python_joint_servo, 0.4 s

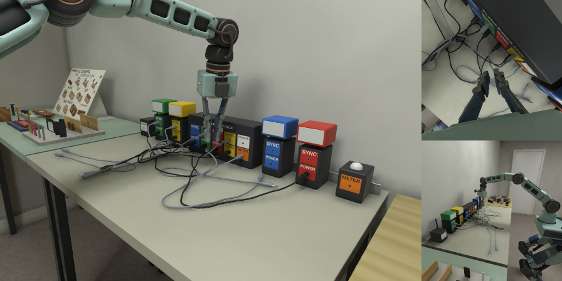R joints 2 50 -13 52 20 76 -77, 693 -43 110, 8 16 -98, 89 -46 0, 15. Torso joints 222. Base. Camera 115 -565 312, 71 65 -27, 68 -74 2
arm.servo_j([0.038, 0.874, -0.222, 0.912, 0.354, 1.329, -1.344])
arm.gripper.move(0.015)
torso.move(0.222)
base.move(0.000, 0.000, 0.000)

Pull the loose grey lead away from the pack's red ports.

arm.servo_j([0.055, 0.915, -0.228, 0.928, 0.382, 1.297, -1.503])
torso.move(0.223)
